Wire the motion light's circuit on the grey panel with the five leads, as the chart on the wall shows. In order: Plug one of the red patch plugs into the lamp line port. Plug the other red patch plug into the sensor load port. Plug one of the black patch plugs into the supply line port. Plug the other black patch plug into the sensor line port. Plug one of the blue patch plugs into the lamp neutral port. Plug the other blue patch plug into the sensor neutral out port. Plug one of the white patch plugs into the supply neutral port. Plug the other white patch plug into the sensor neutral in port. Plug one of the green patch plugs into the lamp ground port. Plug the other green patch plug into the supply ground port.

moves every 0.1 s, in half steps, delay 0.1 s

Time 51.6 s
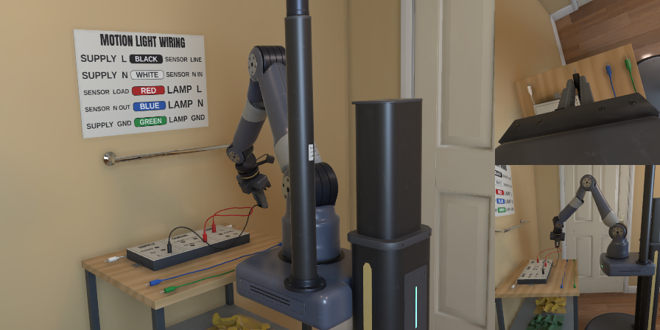C508 R509595669527589537565512424012e515482594

R426466509484502535500
R418472505481502535500
R413482498481502535500
R411490492480502533500
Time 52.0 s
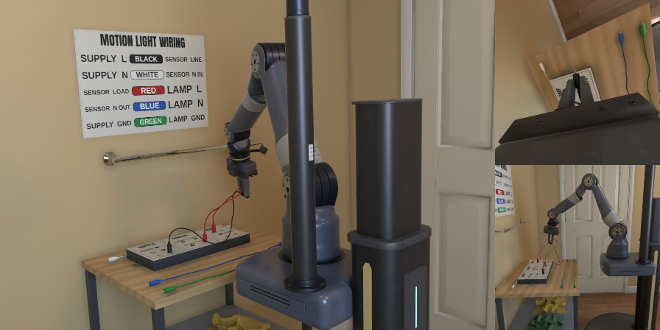C508 R493587671504597525559518421012e516481593

R411498485477502533500
R411504480477502533500
R412508474477502533500
R416512469476502531500
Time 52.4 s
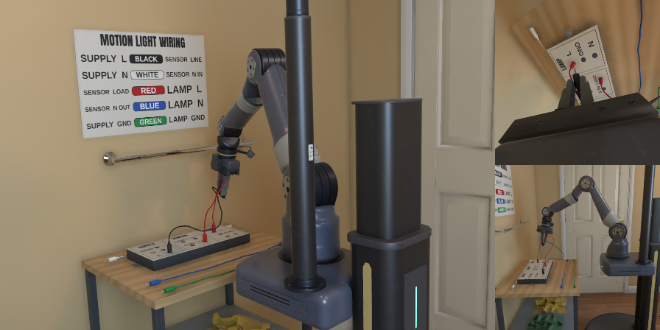C508 R473586669480598509554519418012e513485598

R422518461473504528500
R430522458473504528500
R438526454472502529500
R445532454471502527500
